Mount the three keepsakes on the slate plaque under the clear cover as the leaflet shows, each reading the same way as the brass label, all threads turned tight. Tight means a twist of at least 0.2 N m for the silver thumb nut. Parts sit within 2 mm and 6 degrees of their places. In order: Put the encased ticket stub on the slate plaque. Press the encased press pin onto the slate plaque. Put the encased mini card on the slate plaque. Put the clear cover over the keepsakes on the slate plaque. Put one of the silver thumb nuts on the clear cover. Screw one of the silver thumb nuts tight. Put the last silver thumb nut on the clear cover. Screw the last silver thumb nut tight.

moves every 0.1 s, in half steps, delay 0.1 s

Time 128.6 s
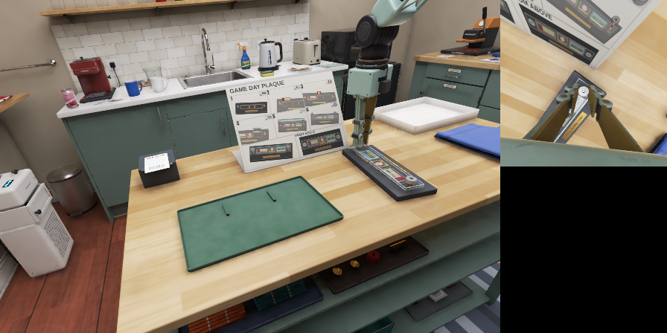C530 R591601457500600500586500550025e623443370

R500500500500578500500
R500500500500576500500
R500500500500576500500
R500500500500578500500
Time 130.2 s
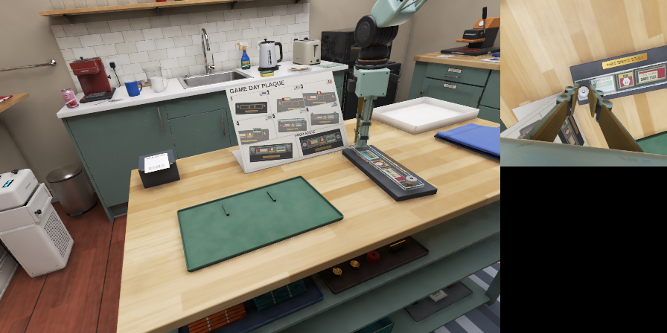C530 R591601457500600500469500405026e622443370

R500500500500578500500
R500500500500578500500
R500500500500574500500
R500500500500544500500
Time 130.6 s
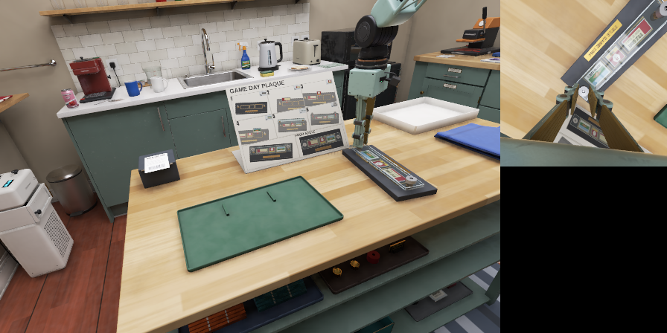C530 R591601457500600500421500438025e622443370

R500500500500514500500
hold
hold
R500500500500500500512
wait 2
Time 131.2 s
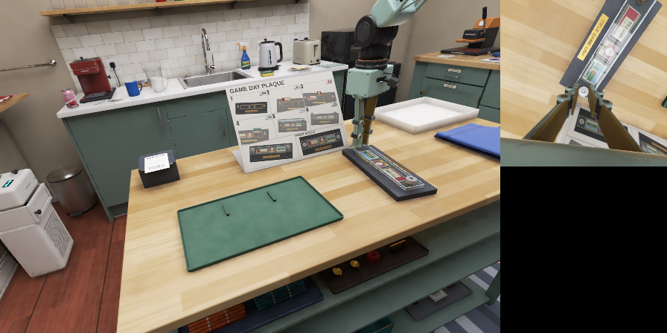C530 R591601457500600500418500443024e622443370

hold
hold
hold
R500484500500500500523
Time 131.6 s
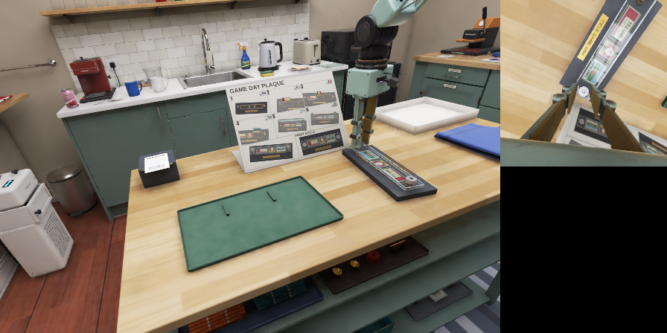C530 R591601457500600500418500443037e622443370

R500464500
R500434498
R500412500
R500400500
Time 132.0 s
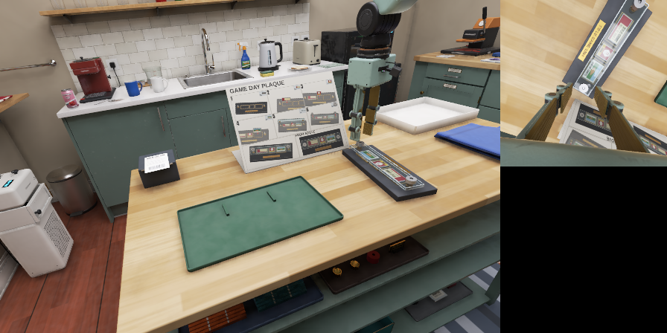C530 R591588457500600501418500443060e624435366

R500406500
R500430500
R500454500
R500480502
